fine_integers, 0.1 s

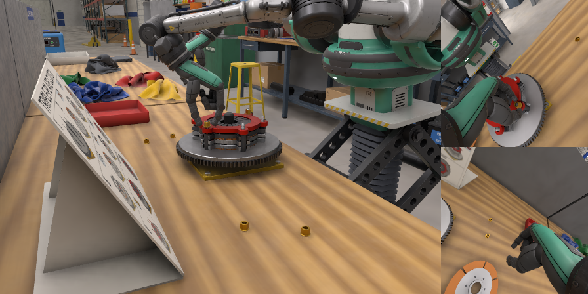R 451 -291 161, -1 0 -100, 99 -16 -1, 10, tips 15 29 125, 15 64 125, 7 44 75, -10 40 67, -22 39 60. L 519 39 121, 1 0 -100, 96 -29 1, 9, tips 15 -30 125, 15 -64 125, 7 -43 74, -10 -40 66, -21 -39 59. Base. Camera 797 820 342, -35 -88 -32, -93 37 -1
45064,-29125,16057,-23920,-20254,98,950,1522,2918,12452,1531,6372,12541,652,4364,7467,-984,3990,6653,-2161,3890,5999,51935,3887,12138,25172,18718,68,870,1515,-2979,12452,1519,-6387,12538,661,-4311,7361,-1028,-4007,6586,-2128,-3874,5950,0,0,0

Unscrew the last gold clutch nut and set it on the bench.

45050,-29128,16072,-23921,-20253,90,978,1533,2905,12453,1512,6401,12545,565,4404,7420,-1069,3998,6603,-2130,3889,6040,51942,3896,12163,25161,18752,123,460,1515,-3479,12452,1618,-5987,12538,655,-4318,7378,-1040,-4020,6604,-2096,-3871,5944,13,-2,-2
